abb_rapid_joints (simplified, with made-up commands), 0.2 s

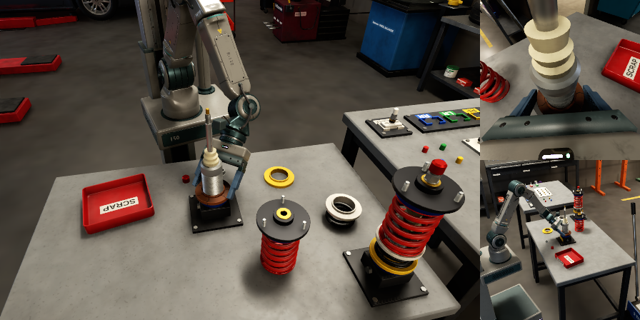R joints -2 28 8 118 -88 45 -47, 597 -74 85, 46 -61 -64, -79 -61 1, 90. Torso joints 371. Base. Camera 1134 -256 618, -71 34 -62, 43 90 0
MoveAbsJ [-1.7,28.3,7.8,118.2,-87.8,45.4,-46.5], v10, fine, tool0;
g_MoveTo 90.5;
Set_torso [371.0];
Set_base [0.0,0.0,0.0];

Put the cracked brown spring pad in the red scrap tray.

MoveAbsJ [-1.7,28.3,7.8,118.2,-87.7,45.4,-46.5], v10, fine, tool0;
g_MoveTo 80.5;
